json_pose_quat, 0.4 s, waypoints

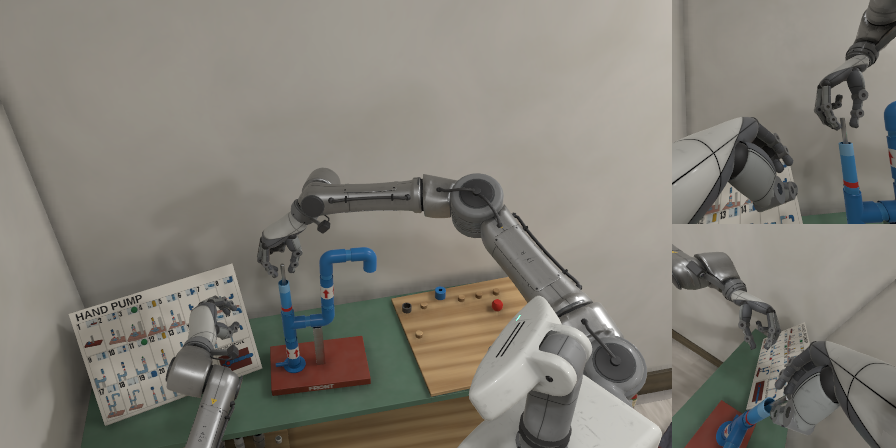R 797 -30 364, 0 0 -100, 52 85 0, 22, tips 15 32 134, 26 70 135, 7 70 135, -11 44 70. L 794 121 303, 33 -69 -65, -81 15 -57, 22, tips 15 -32 134, 25 -70 136, 6 -69 135, -11 -44 71. Base. Camera -209 504 1300, 67 -46 -58, -60 -80 -6
{"right": {"position": [0.797, -0.030, 0.364], "rotation": [0.002, 0.270, 0.963, 0.000], "gripper": 0.022, "thumb": [0.015, 0.032, 0.134], "index": [0.026, 0.070, 0.135], "middle": [0.007, 0.070, 0.135], "ring": [-0.011, 0.044, 0.070]}, "left": {"position": [0.794, 0.121, 0.303], "rotation": [0.060, 0.501, -0.756, 0.417], "gripper": 0.022, "thumb": [0.015, -0.032, 0.134], "index": [0.025, -0.070, 0.136], "middle": [0.006, -0.069, 0.135], "ring": [-0.011, -0.044, 0.071]}, "base": [0.000, 0.000, 0.000]}

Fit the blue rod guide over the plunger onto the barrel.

{"right": {"position": [0.797, -0.040, 0.437], "rotation": [0.001, 0.292, 0.957, 0.000], "gripper": 0.044, "thumb": [0.013, 0.020, 0.134], "index": [0.026, 0.081, 0.135], "middle": [0.007, 0.081, 0.135], "ring": [-0.011, 0.043, 0.071]}, "left": {"thumb": [0.016, -0.031, 0.134], "ring": [-0.011, -0.044, 0.072]}}
